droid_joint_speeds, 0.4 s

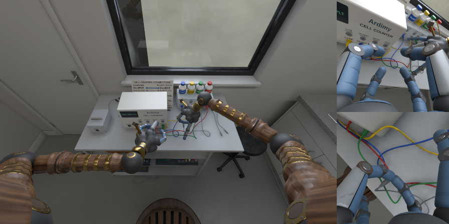R joints 48 55 -93 95 66 -73 134, 683 -107 938, 7 34 -94, 4 -94 -34, 0, tips 0 -7 163, 116 0 177, 0 8 163, -123 0 175. L joints 63 59 -134 141 -24 -78 -111, 541 78 1075, 85 -23 -46, 38 -33 87, 56, tips 0 37 179, 38 0 178, 0 -38 179, -38 0 179. Torso joints 506. Base. Head 0 50. Camera 114 0 1746, 64 0 -77, 0 -100 0

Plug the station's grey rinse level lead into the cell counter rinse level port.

[0.06, -0.16, 0.23, -0.30, 0.67, 0.02, -0.61, 1.00, 0.000, 0.000, 0.000, 0.000, 0.000, 0.000, 0.000, 0.000, 0.000, 0.000, 0.000, 0.000, 0.08, -0.36, -0.10, -0.20, -0.36, 0.10, 0.41, 0.71, 0.000, 0.000, 0.000, 0.000, 0.000, 0.000, 0.000, 0.000, 0.000, 0.000, 0.000, 0.000, -0.001, 0.000, 0.000, 0.000, 0.00, 0.00]
